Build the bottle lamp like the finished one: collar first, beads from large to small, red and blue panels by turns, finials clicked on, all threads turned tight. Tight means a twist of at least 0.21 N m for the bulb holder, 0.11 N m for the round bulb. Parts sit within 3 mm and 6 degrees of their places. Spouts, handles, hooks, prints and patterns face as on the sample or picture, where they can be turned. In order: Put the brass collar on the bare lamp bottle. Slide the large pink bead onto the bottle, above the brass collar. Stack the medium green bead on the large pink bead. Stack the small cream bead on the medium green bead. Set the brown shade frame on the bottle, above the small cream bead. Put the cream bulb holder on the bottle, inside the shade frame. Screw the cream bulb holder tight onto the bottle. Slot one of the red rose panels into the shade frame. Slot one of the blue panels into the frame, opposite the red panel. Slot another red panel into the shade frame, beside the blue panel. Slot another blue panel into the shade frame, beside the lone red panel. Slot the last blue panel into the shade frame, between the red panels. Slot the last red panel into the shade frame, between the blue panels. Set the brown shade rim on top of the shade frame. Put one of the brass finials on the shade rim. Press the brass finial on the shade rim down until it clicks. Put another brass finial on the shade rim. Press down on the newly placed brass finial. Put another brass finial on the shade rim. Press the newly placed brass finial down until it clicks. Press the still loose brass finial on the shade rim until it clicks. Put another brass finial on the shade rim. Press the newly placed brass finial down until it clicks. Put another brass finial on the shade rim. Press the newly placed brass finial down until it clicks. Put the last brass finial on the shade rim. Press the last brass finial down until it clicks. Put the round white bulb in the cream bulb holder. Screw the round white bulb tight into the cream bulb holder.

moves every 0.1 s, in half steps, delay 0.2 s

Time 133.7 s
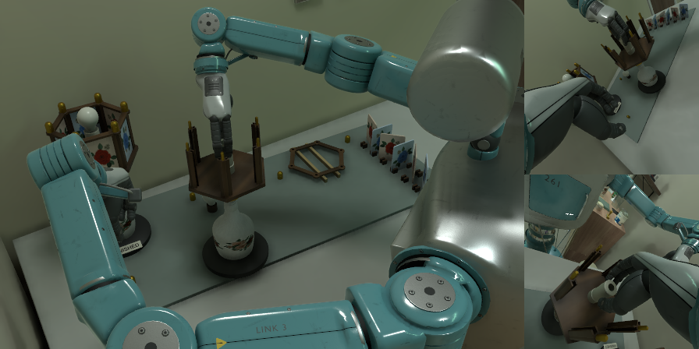C537 R475654481500600498502498400034t515523624i524572625m506572625e538622497 L436653424500600500498500400034t515478624i524429625m507429625e466629341

R500500500500504500500i500496500m500495500
R500500500500504500500t500503501i500496501m500499500
R500500500500510500500i500501500
R500500503500530500500t500504501e529502547
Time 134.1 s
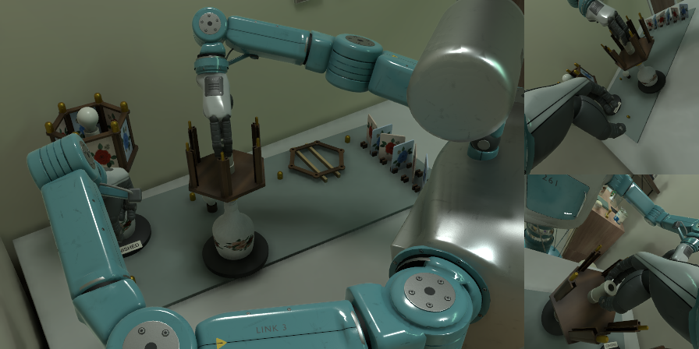C537 R475654480500600498500498400026t515527624i524567626m506567626e539622498 L436653423500600500498500400034t515478624i524429625m507429625e466629341

R500502503500552500500t500502499i499496499m500497499
R503502503500578500500t501506498i499493499m500495498
R503500500500598500500t501510497i499491499m500493498e582494582
R503500500500606500500t502514496i499490498m500493498
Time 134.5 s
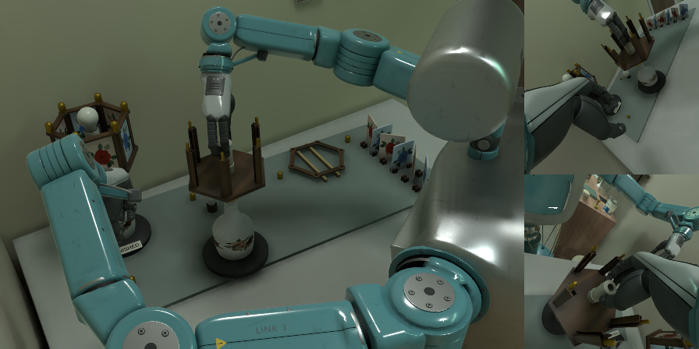C537 R475654481500600499473499404024t515529625i524568625m506567625e548623511 L436653424500600500498500400034t515478624i524429625m507429625e466629341

R503500500499606502500t502514496
R503500500500604503500t503514496
R503500500500602503500e532440505
R501500498500600500500m499493498
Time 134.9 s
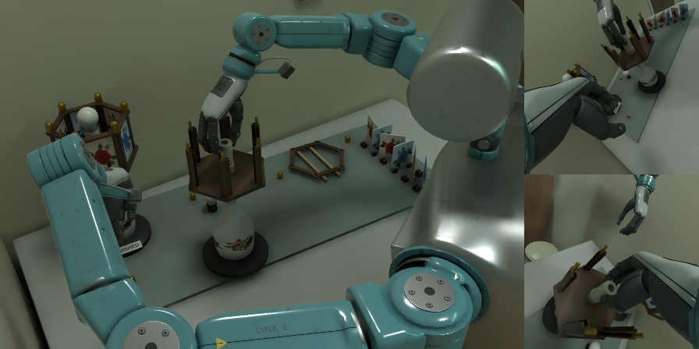C537 R476654480500600500415499448021t514530624i525566626m507566625e562617520 L436653424500600500498500400034t515478624i524429625m507429625e466629341

R501500498500600500500
R501500498500604500500
R501500498502608501500e455452441
R498500499503610500500
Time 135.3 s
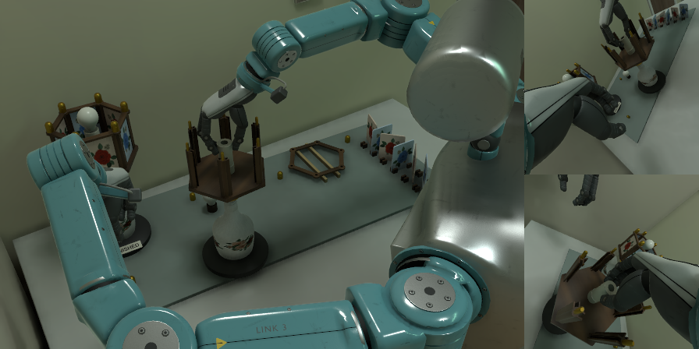C537 R476654480499600500404499527021t514530624i525567626m506566625e561606515 L436653424500600500498500400034t515478624i524429625m507429625e466629341

R498500499503610500500
R498500499503612500500e434486413
R498500499503612500500
R497500497503610500500
